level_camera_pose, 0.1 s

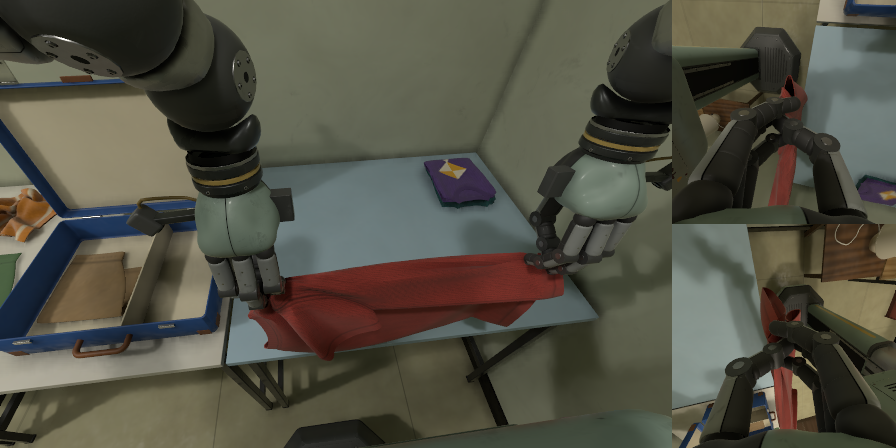R 284 314 217, 2 98 -20, 12 -20 -97, 0, tips 0 2 140, 23 -6 141, 0 12 149, -23 -3 143. L -94 314 173, 2 98 -19, -12 19 97, 0, tips 0 -4 141, 23 8 141, 0 -13 150, -23 7 141. Base. Head -7 49. Camera 1425, 0 75 66, 100 0 0
R571579304502598480512480403000t500500500i500500500m500500500r500500500 L477579293502598481488519597000t500500500i500500500m500500500r500500500 B500500500 E500500

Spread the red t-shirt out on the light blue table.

R571581304t500512492i500501500m500481492r500496498 L477581293t500487491m500522491r500501499
